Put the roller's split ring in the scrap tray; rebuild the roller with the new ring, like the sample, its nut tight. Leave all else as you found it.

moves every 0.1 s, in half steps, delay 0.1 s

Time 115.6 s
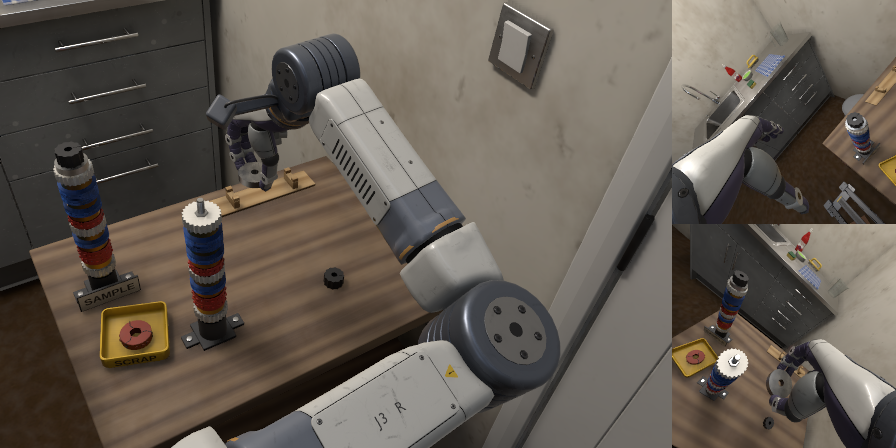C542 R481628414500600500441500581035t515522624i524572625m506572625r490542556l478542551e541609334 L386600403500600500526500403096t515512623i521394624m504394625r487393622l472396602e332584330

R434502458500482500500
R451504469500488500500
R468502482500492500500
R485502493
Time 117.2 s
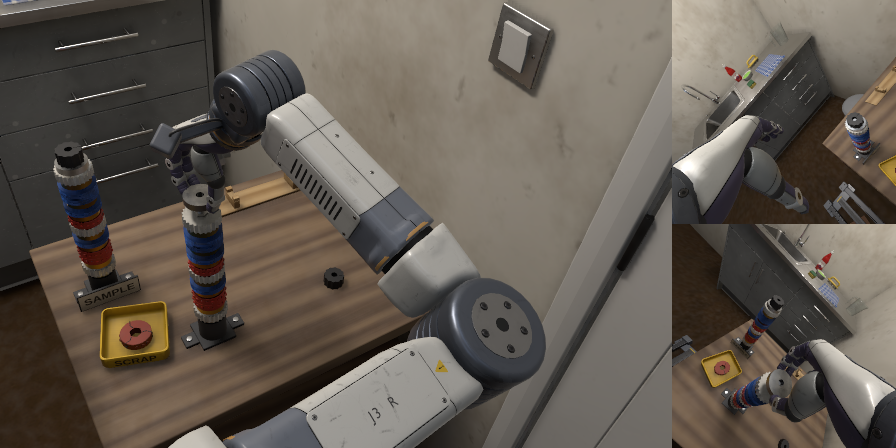C542 R466631405500600500431500572035t515522624i524572625m506572625r490542556l478542551e540611336 L386600403500600500526500403096t515512623i521394624m504394625r487393622l472396602e332584330

hold
hold
R500510500
R500518500
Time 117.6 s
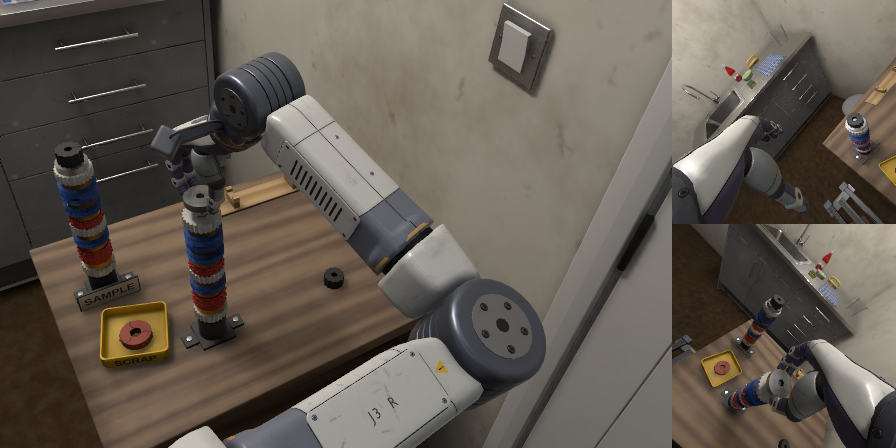C542 R466632405500600500431500572035t515522624i524572625m506572625r490542556l478542551e540611336 L386600403500600500526500403096t515512623i521394624m504394625r487393622l472396602e332584330

R499520498
R499516498
hold
R500502500
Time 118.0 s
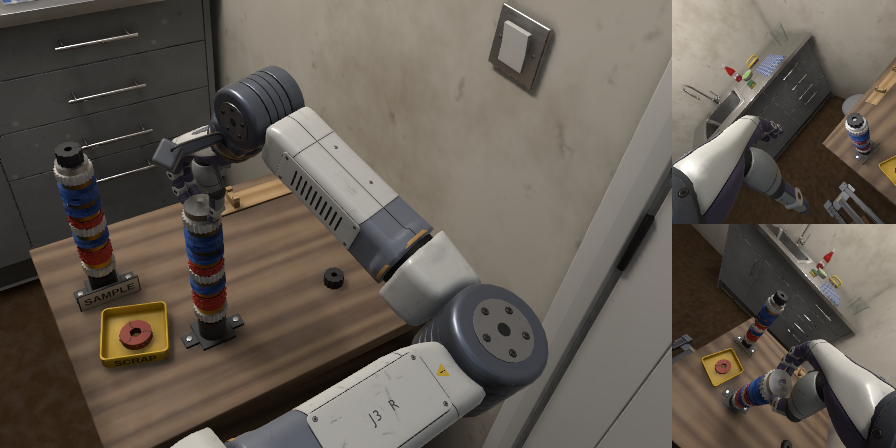C542 R466636405500600500431500572035t515522624i524572625m506572625r490542556l478542551e540612335 L386600403500600500526500403096t515512623i521394624m504394625r487393622l472396602e332584330

hold
hold
R500502500t501508499i500495499m500496499
Rt500501500i500499500m500499500
R500500500t500498500i500502500m500502500
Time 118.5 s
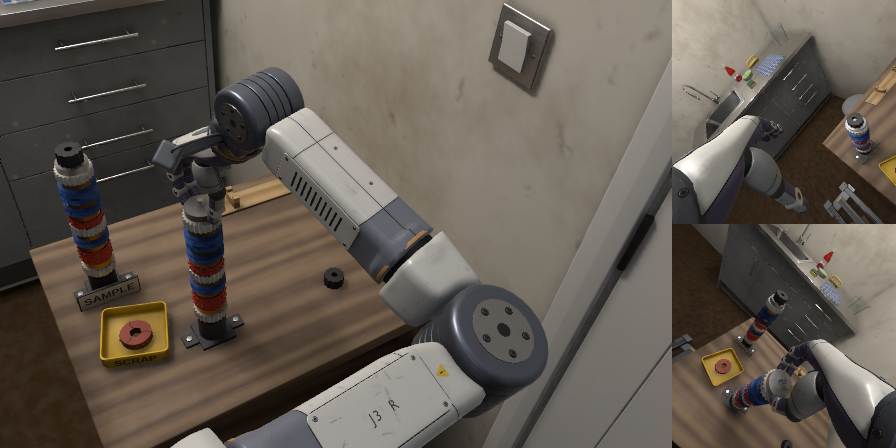C542 R466636405500600500431500572036t515522624i524572625m506572625r490542556l478542551e540612335 L386600403500600500526500403096t515512623i521394624m504394625r487393622l472396602e332584330

R500494500t500496500i500505500m500504500
R500484500t500491500i500510500m500510500r500499502l500499501
R502476499t500498500i500502500m500502500r500498503
R511466507500506500500i499500500m500501500r500499506l500498505
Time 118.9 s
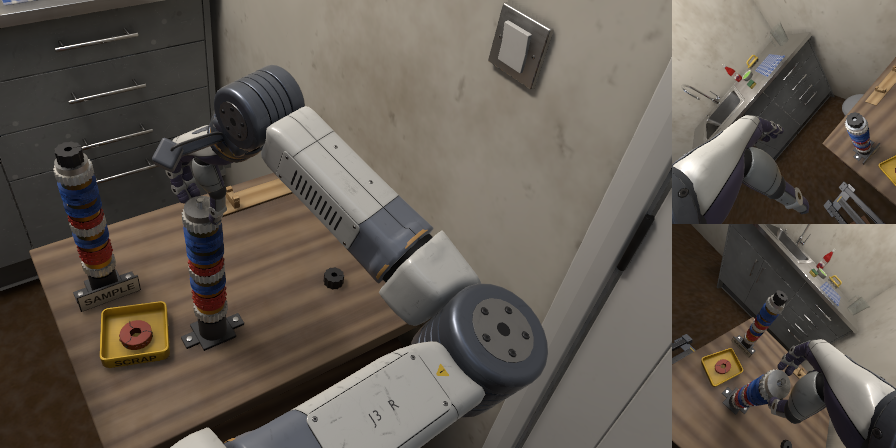C542 R466635405500600500431500572045t515517624i524577625m507577625r490542557l478541551e540612335 L386600403500600500526500403096t515512623i521394624m504394625r487393622l472396602e332584330

R525460517500510500500t500502500i500498500r500499505
R549466531500518500500r500500503
R570482543499526498500r500500502l501500502
R578504546500530500500r500500502
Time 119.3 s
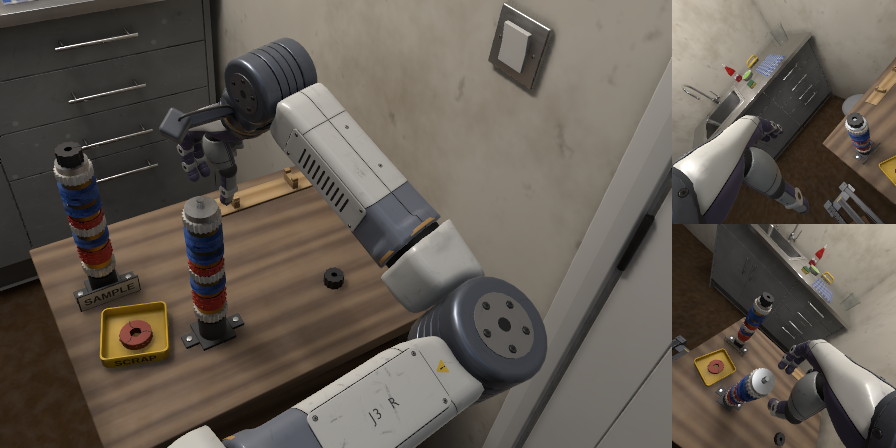C542 R471627409500600500436500577047t515516624i524577625m506578625r490540562l478539556e540610336 L386600403500600500526500403096t515512623i521394624m504394625r487393622l472396602e332584330

R573528544500530500500r500500502l500500502
R563556539500526500500r500500502l500500502
R552576532501522497500r500500502
R546590528501520497500l501500502e512508481
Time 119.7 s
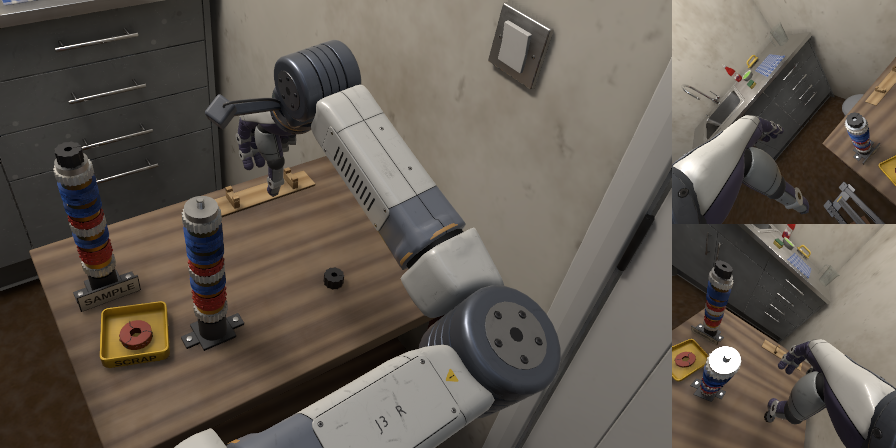C542 R487633418499600499454500589047t515516624i524577625m506578625r490540565l478539558e542611333 L386600403500600500526500403096t515512623i521394624m504394625r487393622l472396602e332584330

R543592525502518499500
R543594525500518500500
R544592527500518500500
R544592527500518500500
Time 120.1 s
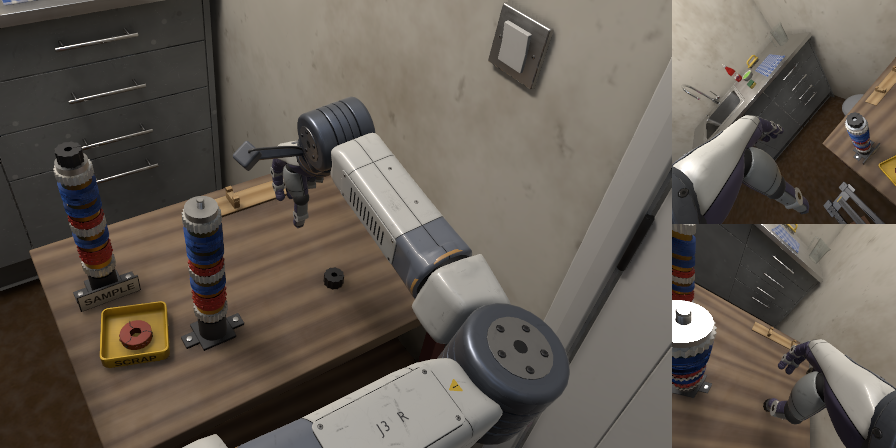C542 R496652424500600500467500594047t515516624i524577625m506578625r490540566l479539560e544613329 L386600403500600500526500403096t515512623i521394624m504394625r487393622l472396602e332584330

R541594526502518499500
R541594526502518499500
R544592527502518499500
R541588526500518500500
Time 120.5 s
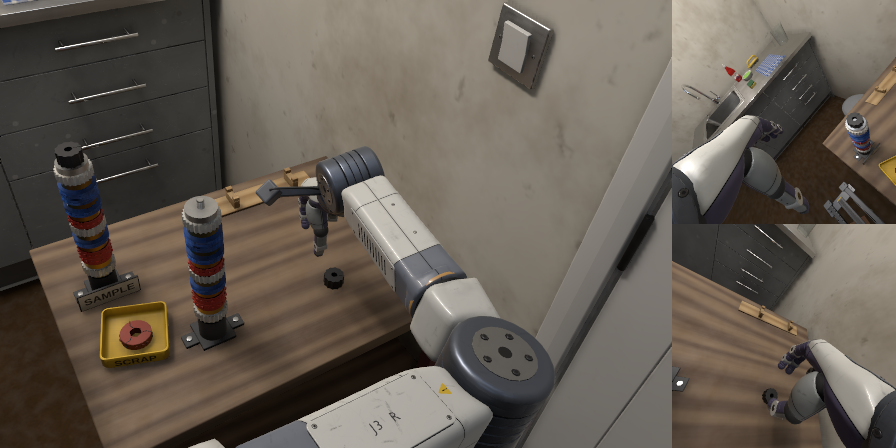C542 R507675430500600500481500598047t515516624i524577625m506578625r490540566l479539560e542620330 L386600403500600500526500403096t515512623i521394624m504394625r487393622l472396602e332584330

R538584523500516500500
R529564517502512499500
R521540512502510499500
R508520506
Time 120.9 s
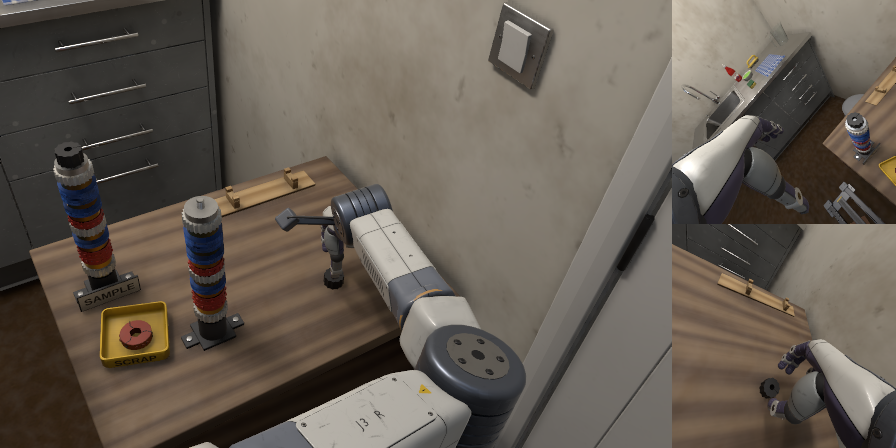C542 R513689434500600500491500600047t515516624i524577625m506578625r490540566l479539560e539625332 L386600403500600500526500403096t515512623i521394624m504394625r487393622l472396602e332584330

R503506503
R501502502
hold
hold
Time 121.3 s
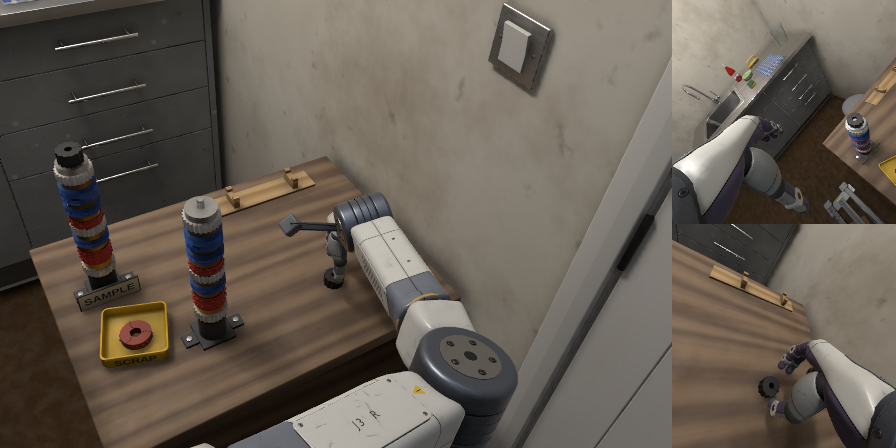C542 R515692435500600500493500600047t515516624i524577625m506578625r490540566l479539560e538626333 L386600403500600500526500403096t515512623i521394624m504394625r487393622l472396602e332584330

hold
R499508498e501496502
R497520499
R498530501
R496536501
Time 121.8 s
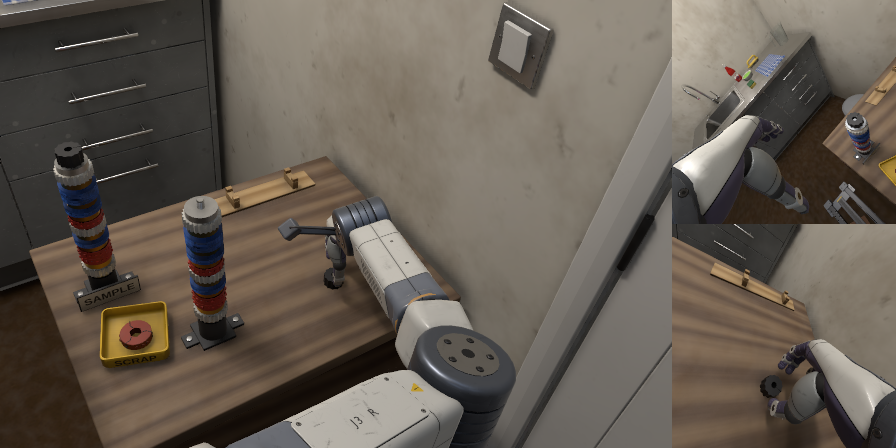C542 R514695435500600500493500600047t515516624i524577625m506578625r490540566l479539560e538626333 L386600403500600500526500403096t515512623i521394624m504394625r487393622l472396602e332584330

R498528501
R500518500t500506500i500494500m500494500
R500508500t500512500i500488500m500488500
R500504500i500488500m500488500
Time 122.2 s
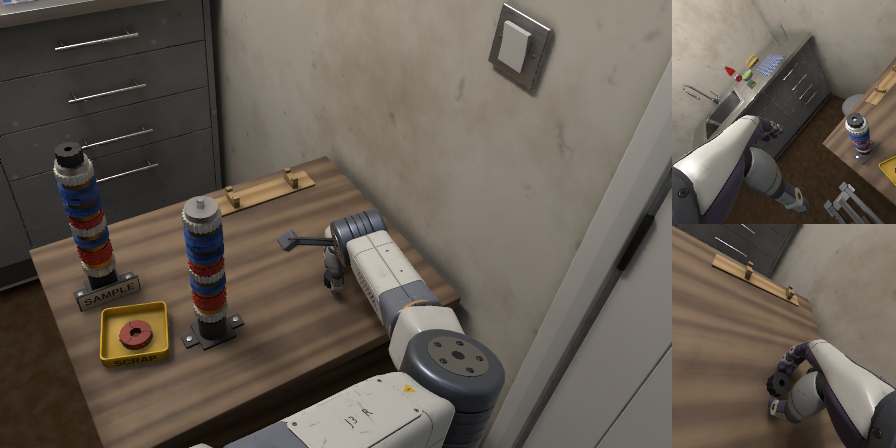C542 R514700435500600500493500600041t515519624i524574625m506574625r490540566l479539560e536629334 L386600403500600500526500403096t515512623i521394624m504394625r487393622l472396602e332584330

R500502500t500511500i500490500m500490500
Rt500503499i499500499m500500499
Rt501510497i499498499m500499498r500500497l500500498
Rt502517495i498495498m499495497
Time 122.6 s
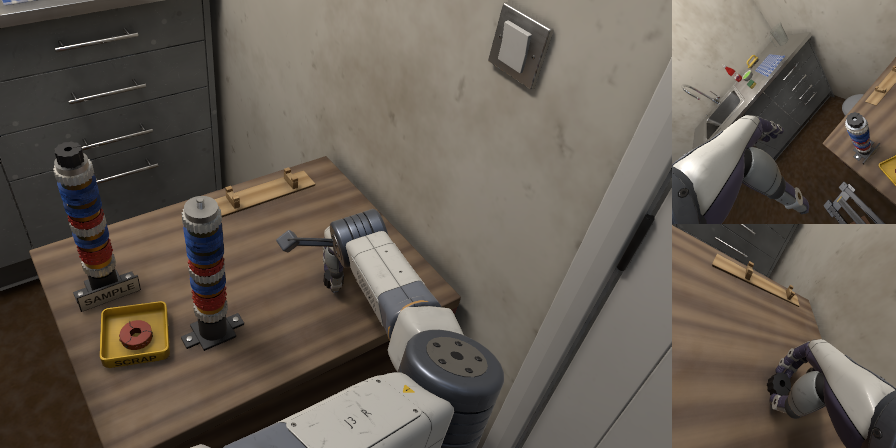C542 R514700435500600500493500600030t515524625i524568626m507568626r490540566l479539560e536629334 L386600403500600500526500403096t515512623i521394624m504394625r487393622l472396602e332584330

Rt502515496i499493498r500500497l501500497
Rt501516496i499490497m500491497r500500497
R500496500t501515496r500500497l501500498
R500486500i499490498r500500497l500500498
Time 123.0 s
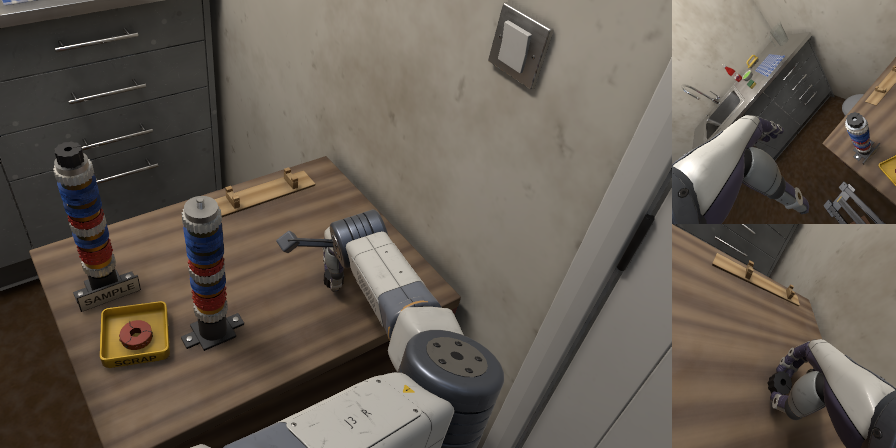C542 R514700435500600500493500600028t515526624i524568625m506568625r490540562l479539556e536629334 L386600403500600500526500403096t515512623i521394624m504394625r487393622l472396602e332584330

R497468499t501516496r500500497l500500498
R495452498500496500500
R489438493500488500500r500501497l500501498
R481424488500478500500
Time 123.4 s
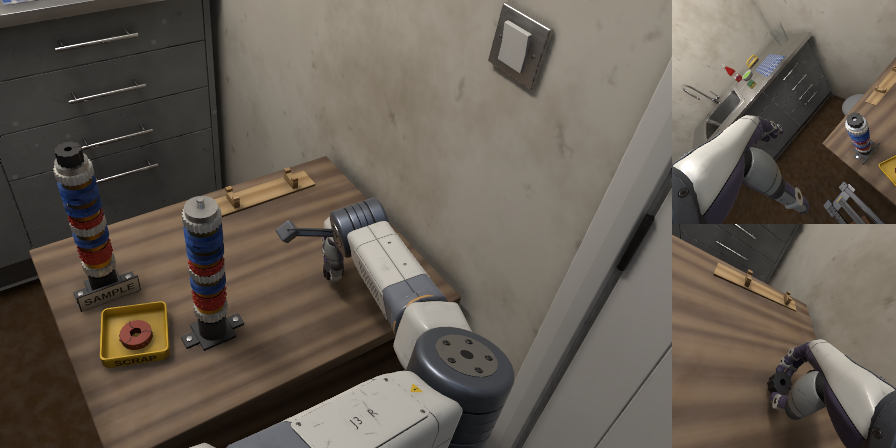C542 R513693435500600500491500600028t515526624i524568625m507568625r490540559l479539554e538627333 L386600403500600500526500403096t515512623i521394624m504394625r487393622l472396602e332584330

R470420481498472501500
R462416477498466501500m499492498r499501499l500501498
R460414476500462500500
R460414476500460500500
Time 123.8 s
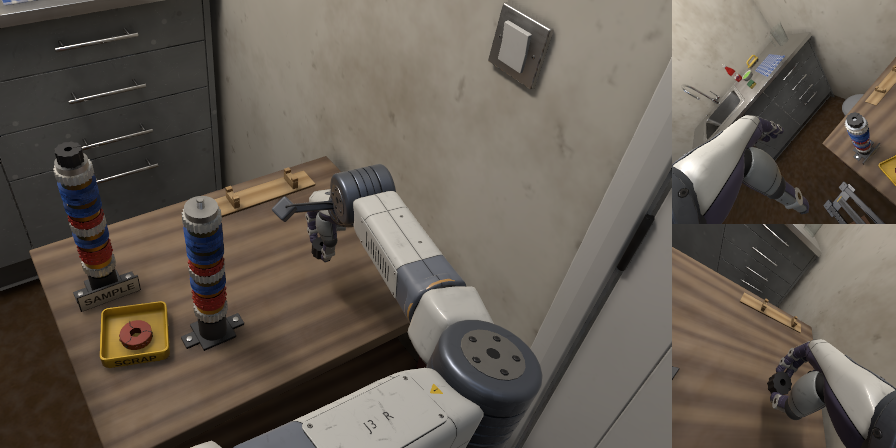C542 R507676431500600500469500595027t515526624i524568625m506568625r490541557l479541552e541621331 L386600403500600500526500403096t515512623i521394624m504394625r487393622l472396602e332584330

R462414476500462500500r500501499l500501499
R462416476498462501500e503478501
R462414477498462501500e498478507
R462414477498462501500e494480513
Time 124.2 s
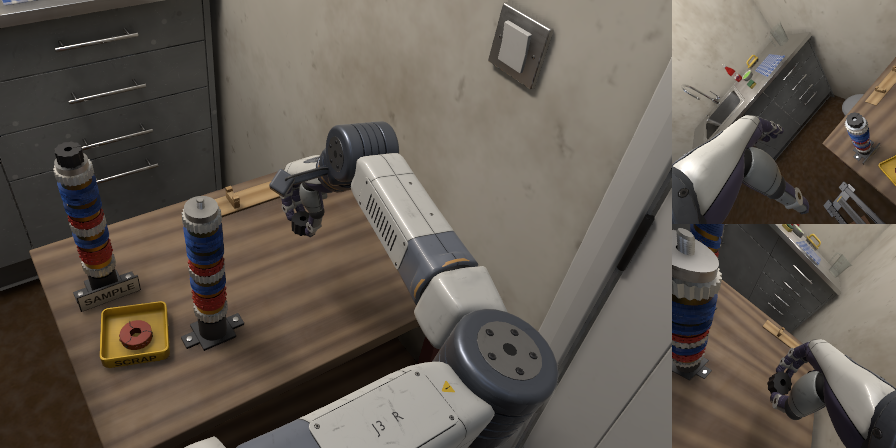C542 R498657425500600500444500583027t515526624i524568625m506567625r490542556l478542551e543616330 L386600403500600500526500403096t515512623i521394624m504394625r487393622l472396602e332584330

R460414476498462501500
R462416476500462500500
R462416476501462502500
R462418476498462501500
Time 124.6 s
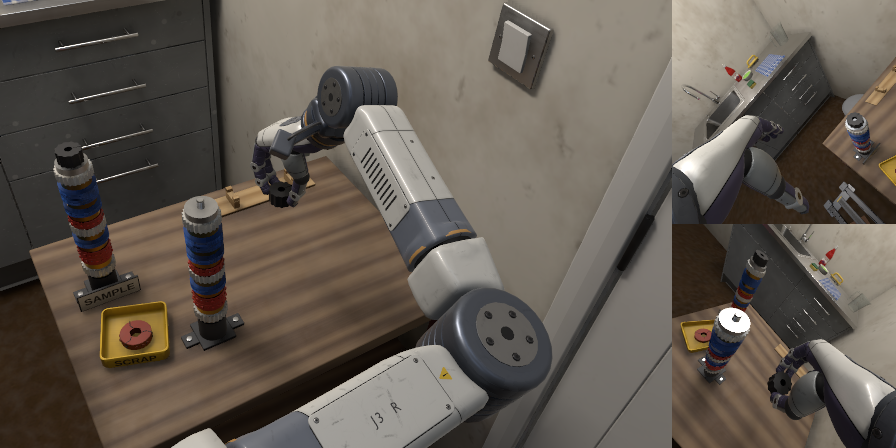C542 R490639420500600501423500564027t515526624i524568625m506567625r490542556l478542551e541612334 L386600403500600500526500403096t515512623i521394624m504394625r487393622l472396602e332584330

R460432476498464501500
R460452476500464500500
R460474476500462500500
R457492475498462501500
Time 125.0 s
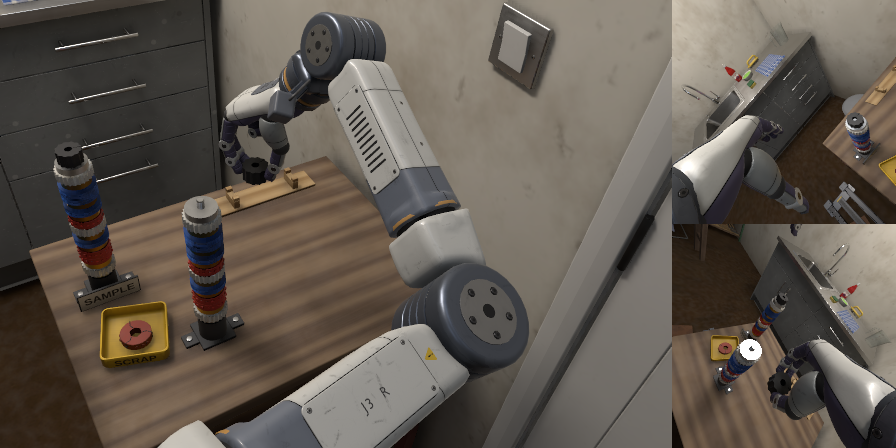C542 R482626415500600501409500540027t515526624i524568625m506567625r490542556l478542551e536610340 L386600403500600500526500403096t515512623i521394624m504394625r487393622l472396602e332584330

R456502473498462501500
R459504474500464500500
R459504474500464500500
R459504474498464501500
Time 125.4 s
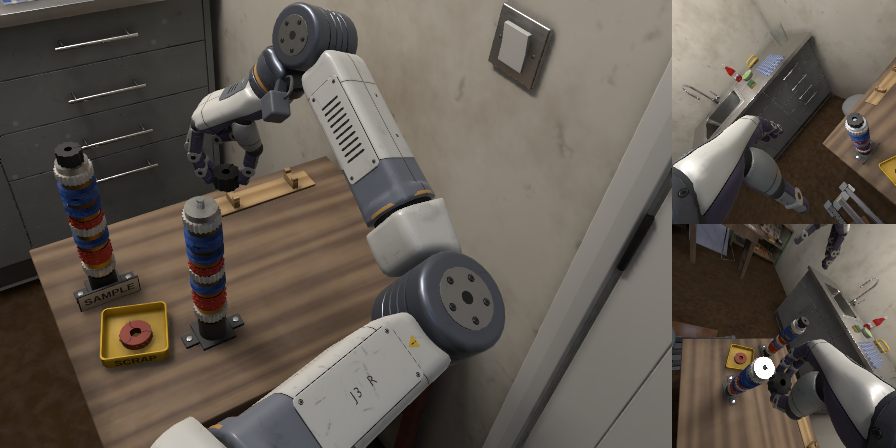C542 R473626409500600500401500514027t515526624i524568625m506567625r490542556l478542551e532611344 L386600403500600500526500403096t515512623i521394624m504394625r487393622l472396602e332584330

R465504480498470501500e484498514
R476502485500480500500e489498510
R487500492500488500500e493502505
R494500496
